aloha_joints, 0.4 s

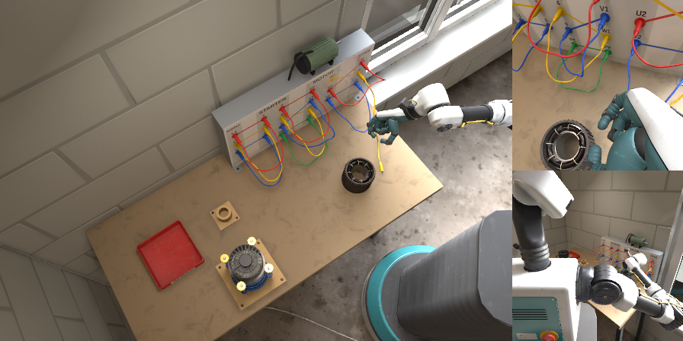R joints 1 57 121 56 -73 84, 458 -331 181, 14 66 -74, 73 -57 -37, 11, tips 17 28 106, 17 66 108, 7 44 74, -10 40 66, -21 39 60. Torso joints 422. Base. Camera 642 347 1418, 13 -37 -92, -97 -23 -5
[0.025, 0.991, 2.120, 0.970, -1.270, 1.470, 0.12, 0.017, 0.028, 0.106, 0.017, 0.066, 0.108, 0.007, 0.044, 0.074, -0.010, 0.040, 0.066, -0.021, 0.039, 0.060, 0.422, 0.000, 0.000, 0.000]

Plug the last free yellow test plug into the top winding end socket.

[-0.187, 1.074, 2.025, 1.124, -0.869, 0.891, 0.12, 0.017, 0.028, 0.106, 0.017, 0.066, 0.107, 0.007, 0.044, 0.074, -0.010, 0.040, 0.066, -0.021, 0.039, 0.060, 0.422, 0.000, 0.000, 0.000]
